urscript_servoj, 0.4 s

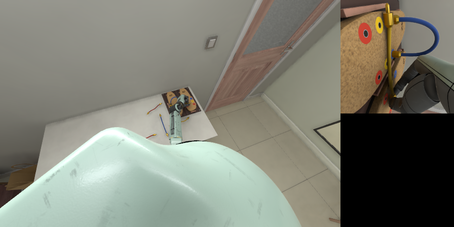R joints -42 13 73 -45 -38 -10, 632 330 868, 67 -41 -62, 52 85 1, 0, tips 19 43 148, 23 70 151, 8 53 85, -14 49 75. Torso joints 758. Base. Head 43 60. Camera 79 45 1721, 37 34 -87, 68 -74 0
servoj([-0.7398, 0.2229, 1.2770, -0.7936, -0.6606, -0.1707])
rq_move(255)
set_thumb([0.019, 0.043, 0.148])
set_index([0.023, 0.070, 0.151])
set_middle([0.008, 0.053, 0.085])
set_ring([-0.014, 0.049, 0.075])
set_torso([0.758])
set_base([0.000, 0.000, 0.0000])
set_head([0.7425, 1.0491])

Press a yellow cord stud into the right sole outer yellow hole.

servoj([-0.7401, 0.2141, 1.3388, -0.7423, -0.7044, -0.2344])
set_thumb([0.023, 0.064, 0.141])
set_index([0.026, 0.046, 0.142])
set_middle([0.008, 0.053, 0.078])
set_ring([-0.014, 0.050, 0.070])
set_base([0.000, 0.000, -0.0002])
